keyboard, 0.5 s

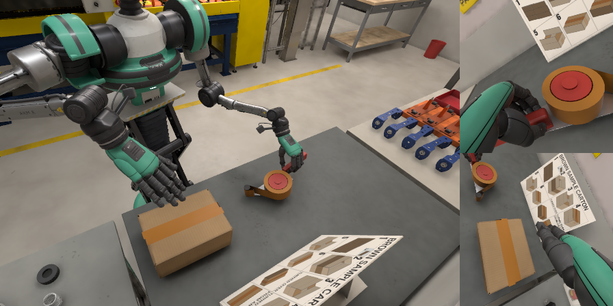R -179 474 368, -20 98 6, 93 21 -30, 30, tips 55 104 74, 27 143 97, 5 153 102, -18 145 97, -40 123 85. L 277 718 654, 4 98 -18, -62 17 77, 17, tips 15 -35 124, 20 -66 124, 4 -67 124, -12 -67 120, -28 -69 109. Base. Camera 796, 5 70 71, 100 -7 0

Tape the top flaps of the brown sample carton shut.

L> f35 w1 i1 q2 j12 x15
